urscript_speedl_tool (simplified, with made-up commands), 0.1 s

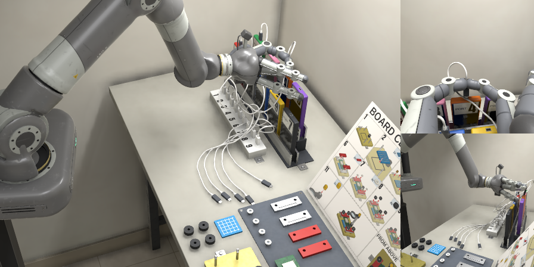R 253 1012 1431, 97 7 25, 25 3 -97, 0, tips 0 -12 158, 30 126 156, 0 7 161, -30 126 156. Base. Camera 1251, 0 67 74, 100 -1 0

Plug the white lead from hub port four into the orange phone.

speedl(in_tool([0.000, 0.000, 0.000, 0.00, 0.00, 0.00]), a=5)
rq_move(254)
set_thumb([0.000, 0.000, 0.000])
set_index([0.000, 0.000, 0.000])
set_middle([0.000, 0.000, 0.000])
set_ring([0.000, 0.000, 0.000])
set_base([0.000, 0.000, 0.00])
